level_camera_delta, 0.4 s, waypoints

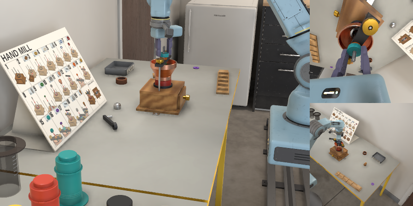R 23 357 1463, 0 100 0, -87 0 -50, 31. Base. Camera 1312, 1 35 94, 100 -2 0

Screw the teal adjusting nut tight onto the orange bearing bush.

R498501513500604500494 B500500500
